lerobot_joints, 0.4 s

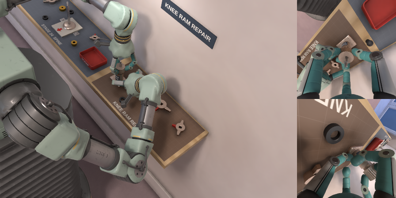R joints 33 25 -33 103 99 -98 -9, 480 -43 829, 9 68 -72, 8 72 69, 17, tips 0 11 140, 16 10 109, -16 9 109. L joints 87 12 -93 92 120 -104 11, 481 -5 900, 0 0 -100, 20 98 0, 32, tips 0 23 145, 21 -12 145, -21 -11 145. Torso joints 350. Base. Camera -84 -648 1814, 48 40 -79, 75 -65 12
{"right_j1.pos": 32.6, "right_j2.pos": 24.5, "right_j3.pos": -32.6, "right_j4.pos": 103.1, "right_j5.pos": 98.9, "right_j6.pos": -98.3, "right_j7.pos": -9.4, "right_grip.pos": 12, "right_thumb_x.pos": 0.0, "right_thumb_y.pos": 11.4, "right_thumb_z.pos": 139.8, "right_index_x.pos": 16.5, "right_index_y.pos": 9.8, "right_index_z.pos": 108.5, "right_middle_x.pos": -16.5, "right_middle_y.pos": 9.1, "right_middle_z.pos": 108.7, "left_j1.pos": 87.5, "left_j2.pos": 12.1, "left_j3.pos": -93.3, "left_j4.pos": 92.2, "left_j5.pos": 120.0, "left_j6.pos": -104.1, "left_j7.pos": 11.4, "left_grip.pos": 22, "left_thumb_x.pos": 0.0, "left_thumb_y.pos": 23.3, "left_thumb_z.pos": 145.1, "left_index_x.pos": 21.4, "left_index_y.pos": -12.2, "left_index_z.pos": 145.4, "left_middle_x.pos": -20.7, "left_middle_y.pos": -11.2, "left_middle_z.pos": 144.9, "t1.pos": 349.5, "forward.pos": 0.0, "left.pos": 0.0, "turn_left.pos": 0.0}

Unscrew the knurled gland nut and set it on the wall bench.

{"right_j1.pos": 31.5, "right_j2.pos": 23.6, "right_j3.pos": -33.1, "right_j4.pos": 100.9, "right_j5.pos": 97.0, "right_j6.pos": -98.3, "right_j7.pos": -10.9, "right_grip.pos": 23, "right_thumb_x.pos": 0.0, "right_thumb_y.pos": -36.2, "right_thumb_z.pos": 157.4, "right_index_x.pos": 16.5, "right_index_y.pos": 9.9, "right_index_z.pos": 109.1, "right_middle_x.pos": -16.6, "right_middle_y.pos": 9.1, "right_middle_z.pos": 108.7, "left_j1.pos": 94.2, "left_j2.pos": 11.2, "left_j3.pos": -103.4, "left_j4.pos": 92.0, "left_j5.pos": 121.2, "left_j6.pos": -91.7, "left_j7.pos": 64.9, "left_grip.pos": 12, "left_thumb_x.pos": 0.0, "left_thumb_y.pos": 7.5, "left_thumb_z.pos": 138.2, "left_index_x.pos": -0.4, "left_index_y.pos": -1.3, "left_index_z.pos": 133.6, "left_middle_x.pos": -0.8, "left_middle_y.pos": -1.3, "left_middle_z.pos": 134.9, "t1.pos": 351.3, "forward.pos": 0.1, "left.pos": 0.2, "turn_left.pos": 0.0}
